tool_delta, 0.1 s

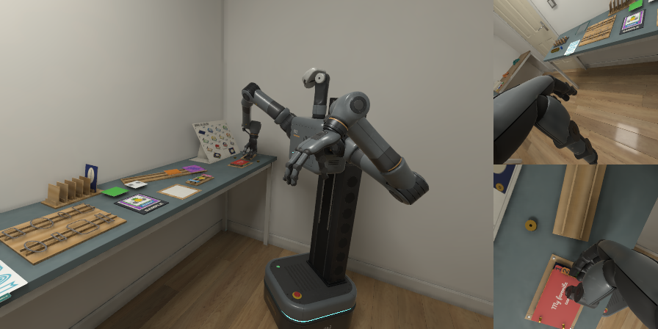R 1 405 1696, -53 64 -55, 44 77 47, 19, tips 17 29 123, 25 64 124, 6 64 124, -13 40 62. L 176 212 655, 0 100 0, 95 0 31, 96, tips 17 13 122, 29 -106 123, 6 -107 125, -18 -107 121. Base. Camera 1257, 1 27 96, 100 -3 0

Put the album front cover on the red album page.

R499502486491498498501t500500500i500502501m500501500r500500504 L500500500 B500500500
